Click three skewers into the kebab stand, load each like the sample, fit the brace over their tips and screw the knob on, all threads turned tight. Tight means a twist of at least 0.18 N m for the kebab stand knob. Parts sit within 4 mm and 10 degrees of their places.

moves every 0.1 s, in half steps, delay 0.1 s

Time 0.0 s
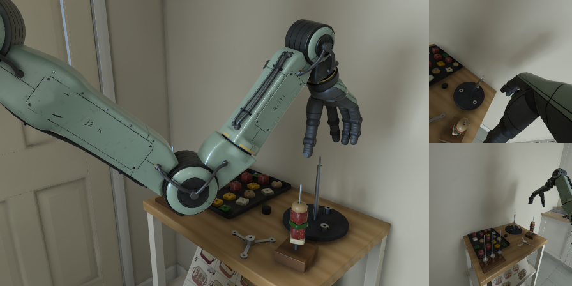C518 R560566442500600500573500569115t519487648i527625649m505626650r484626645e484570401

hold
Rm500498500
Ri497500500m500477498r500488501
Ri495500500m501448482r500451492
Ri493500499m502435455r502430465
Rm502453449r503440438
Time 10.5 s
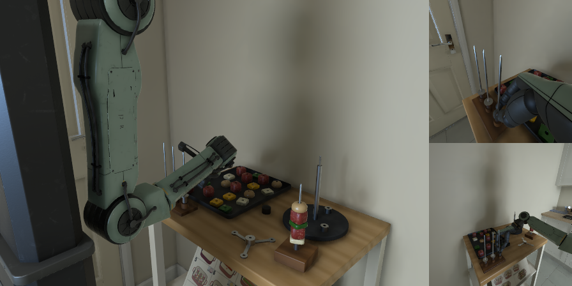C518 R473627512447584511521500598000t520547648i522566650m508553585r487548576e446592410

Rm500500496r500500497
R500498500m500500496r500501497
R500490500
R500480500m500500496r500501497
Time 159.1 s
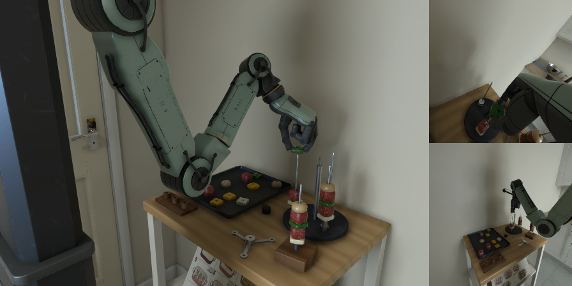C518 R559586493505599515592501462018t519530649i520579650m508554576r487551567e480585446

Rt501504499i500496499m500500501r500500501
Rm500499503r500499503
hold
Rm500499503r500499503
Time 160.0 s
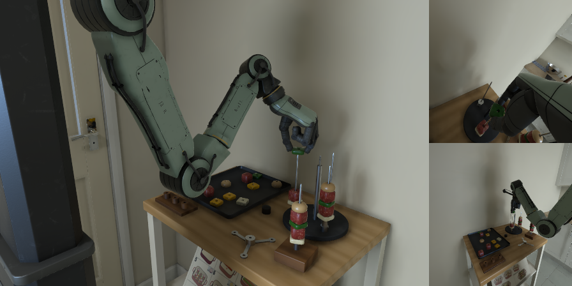C518 R559587493506599514592500462018t520529648i520580650m508553579r487550571e479585445

R500528500502506499500
R499536498505512497500
R499544498507516498500t500505499m500500501
R500548498507518496500t500504499i501497499m500501500
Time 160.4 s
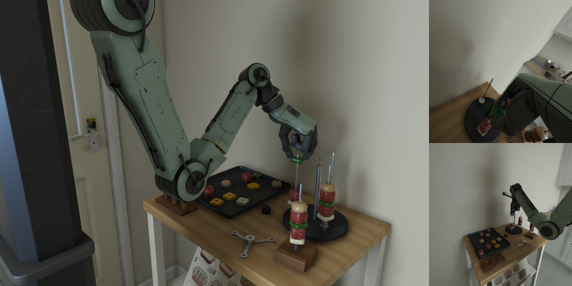C518 R559594493508598516589500455013t520533648i521576649m508553579r487550571e475587442

R499548498507520496500t500504499i501496499m500501499r500500499
R496540499505516497500t499499501i500501501m500500510r500498509
R498518500503508497500t499500502i499501502
Rt499500501i499500501
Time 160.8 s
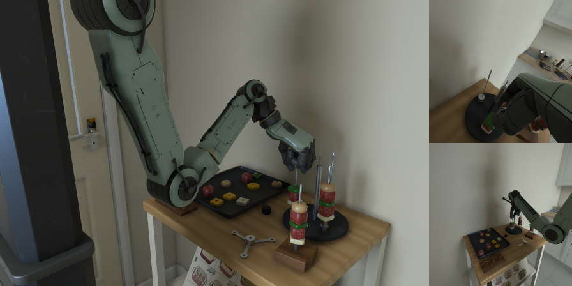C518 R559603493513597519583500444010t520535648i521575649m508552584r487549575e472588439

R500498500t500504500i500496500
R500500500t500505500i501494500
hold
Rt500504500i501495500
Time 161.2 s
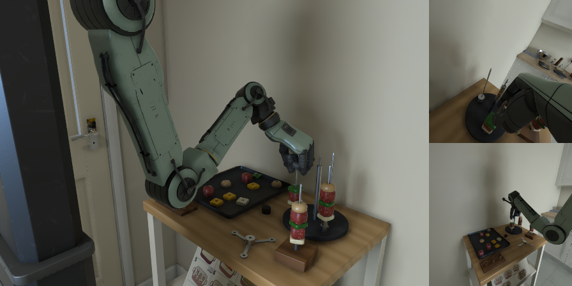C518 R559603493514597520583500444005t520538649i521571650m508553590r487548580e472589439

R500500500t500504500i501495500
Rt500504500i501495500
Rt500504500i500495500
Rt500502500i500496500
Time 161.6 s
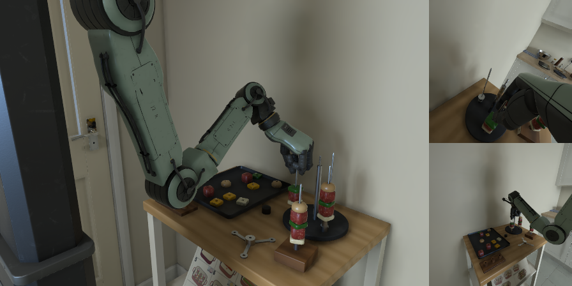C518 R559603493514597520583500444000t520542649i522566650m508553590r487548580e472589439

Rt499500500i500499500
Rt500492500i499510501
Rt500484500i498520500
Rt500483500i498520500
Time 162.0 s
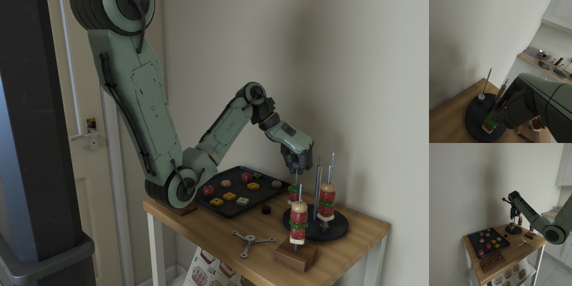C518 R559603493514597520583500444001t519539649i522565651m508553590r487548580e472589439

Ri498518498
hold
hold
hold
